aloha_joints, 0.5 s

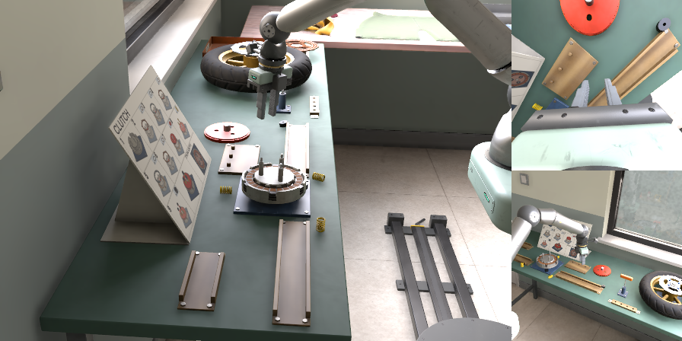R joints 1 43 -20 80 15 54 21, 647 -150 112, 7 -4 -100, -71 -71 -2, 29. Torso joints 487. Base. Camera 586 1380 700, 5 -90 -44, -100 -6 2
[0.017, 0.758, -0.347, 1.403, 0.269, 0.943, 0.369, 0.27, 0.487, 0.000, 0.000, 0.000]

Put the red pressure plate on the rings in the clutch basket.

[0.230, 1.067, -0.242, 0.866, 0.232, 1.065, 0.013, 0.27, 0.487, 0.000, 0.000, 0.000]
